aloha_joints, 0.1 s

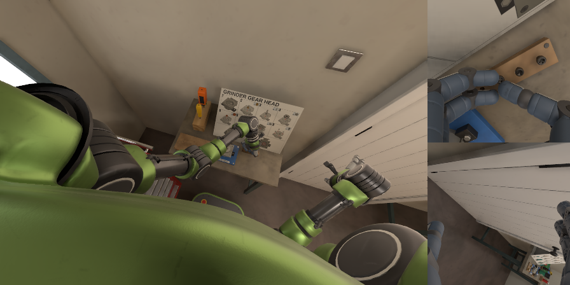R joints 31 -10 130 0 -110 0, 436 -433 242, 66 -39 -64, 55 -33 77, 126, tips 0 -75 146, 12 74 147, -12 74 147. L joints -26 20 60 39 -88 76, 487 -55 17, 1 0 -100, -58 -82 0, 0, tips 0 8 129, 12 -9 131, -12 -7 130. Torso joints 755. Base. Head 20 66. Camera 89 19 918, 38 14 -91, 34 -94 0
[-0.454, 0.350, 1.046, 0.684, -1.532, 1.331, 0.00, 0.000, 0.008, 0.129, 0.012, -0.009, 0.131, -0.012, -0.007, 0.130, 0.538, -0.177, 2.273, -0.002, -1.919, -0.002, 1.00, 0.000, -0.075, 0.146, 0.012, 0.074, 0.147, -0.012, 0.074, 0.147, 0.755, 0.000, 0.000, 0.000, 0.350, 1.151]

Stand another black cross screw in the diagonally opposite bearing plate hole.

[-0.453, 0.346, 1.053, 0.684, -1.535, 1.333, 0.00, 0.000, 0.006, 0.129, 0.012, -0.006, 0.130, -0.012, -0.006, 0.130, 0.537, -0.177, 2.273, -0.002, -1.919, -0.001, 1.00, 0.000, -0.075, 0.146, 0.012, 0.074, 0.147, -0.012, 0.074, 0.147, 0.755, 0.000, 0.000, 0.000, 0.350, 1.150]
